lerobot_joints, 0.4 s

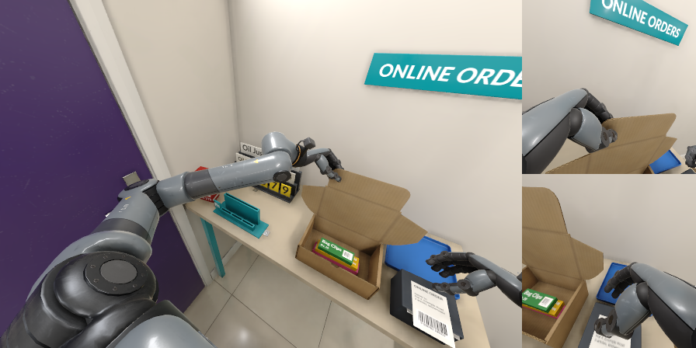R joints 4 90 -19 130 71 -36 65, 512 -241 151, -4 55 -84, 99 -8 -10, 48, tips 17 14 124, 26 79 125, 6 79 125, -15 79 121. L joints 40 60 -36 119 61 -41 74, 607 49 285, 2 -77 -63, -99 6 -10, 0, tips 17 -39 123, 24 -54 124, 6 -54 124, -13 -52 121. Torso joints 663. Base. Camera 126 43 612, 69 40 -61, 50 -87 0
{"right_j1.pos": 3.7, "right_j2.pos": 90.1, "right_j3.pos": -18.7, "right_j4.pos": 130.3, "right_j5.pos": 71.0, "right_j6.pos": -35.7, "right_j7.pos": 64.8, "right_grip.pos": 50, "right_thumb_x.pos": 17.0, "right_thumb_y.pos": 13.8, "right_thumb_z.pos": 123.7, "right_index_x.pos": 26.4, "right_index_y.pos": 78.7, "right_index_z.pos": 125.0, "right_middle_x.pos": 5.6, "right_middle_y.pos": 78.9, "right_middle_z.pos": 125.2, "right_ring_x.pos": -15.4, "right_ring_y.pos": 78.9, "right_ring_z.pos": 121.2, "left_j1.pos": 40.4, "left_j2.pos": 60.2, "left_j3.pos": -35.9, "left_j4.pos": 119.5, "left_j5.pos": 61.2, "left_j6.pos": -41.2, "left_j7.pos": 74.1, "left_grip.pos": 0, "left_thumb_x.pos": 16.9, "left_thumb_y.pos": -39.2, "left_thumb_z.pos": 122.8, "left_index_x.pos": 24.2, "left_index_y.pos": -54.5, "left_index_z.pos": 124.2, "left_middle_x.pos": 5.6, "left_middle_y.pos": -53.6, "left_middle_z.pos": 123.8, "left_ring_x.pos": -13.0, "left_ring_y.pos": -51.9, "left_ring_z.pos": 121.2, "t1.pos": 662.9, "forward.pos": 0.0, "left.pos": 0.0, "turn_left.pos": 0.0}

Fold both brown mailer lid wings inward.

{"right_j1.pos": 2.7, "right_j2.pos": 87.5, "right_j3.pos": -17.1, "right_j4.pos": 127.1, "right_j5.pos": 74.9, "right_j6.pos": -30.4, "right_j7.pos": 63.4, "right_grip.pos": 51, "right_thumb_x.pos": 17.0, "right_thumb_y.pos": 13.9, "right_thumb_z.pos": 123.7, "right_index_x.pos": 27.0, "right_index_y.pos": 78.8, "right_index_z.pos": 125.0, "right_middle_x.pos": 5.6, "right_middle_y.pos": 78.8, "right_middle_z.pos": 125.2, "right_ring_x.pos": -15.7, "right_ring_y.pos": 79.0, "right_ring_z.pos": 121.2, "left_j1.pos": 22.5, "left_j2.pos": 54.4, "left_j3.pos": -31.7, "left_j4.pos": 125.7, "left_j5.pos": 30.1, "left_j6.pos": -25.9, "left_j7.pos": 73.3, "left_grip.pos": 0, "left_thumb_x.pos": 18.7, "left_thumb_y.pos": -52.3, "left_thumb_z.pos": 117.8, "left_index_x.pos": 23.2, "left_index_y.pos": -46.5, "left_index_z.pos": 121.2, "left_middle_x.pos": 5.6, "left_middle_y.pos": -49.9, "left_middle_z.pos": 122.2, "left_ring_x.pos": -13.0, "left_ring_y.pos": -49.1, "left_ring_z.pos": 120.3, "t1.pos": 662.8, "forward.pos": 0.0, "left.pos": 0.0, "turn_left.pos": 0.0}
